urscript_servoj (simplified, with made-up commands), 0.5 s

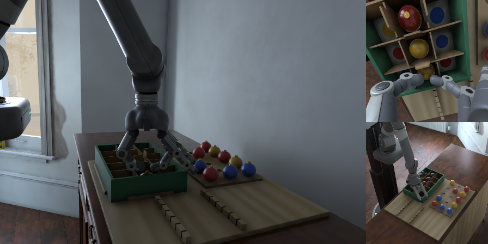R joints 20 25 -1 126 -7 31 -13, 463 -156 1023, 3 -1 -100, 95 -30 3, 12, tips 0 -19 158, 30 124 158, 0 17 160, -30 119 162. Torso joints 905. Base. Camera 261 -821 1277, 40 90 -17, 91 -40 5
servoj([0.3483, 0.4321, -0.0251, 2.2059, -0.1144, 0.5440, -0.2239])
rq_move(234)
set_thumb([0.000, -0.019, 0.158])
set_index([0.030, 0.124, 0.158])
set_middle([0.000, 0.017, 0.160])
set_ring([-0.030, 0.119, 0.162])
set_torso([0.905])
set_base([0.000, 0.000, 0.0000])

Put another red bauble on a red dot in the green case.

servoj([0.3477, 0.3809, -0.0224, 2.1891, -0.1413, 0.6223, -0.2587])
set_middle([0.000, 0.016, 0.160])
set_ring([-0.030, 0.125, 0.157])
set_base([0.000, 0.000, -0.0001])
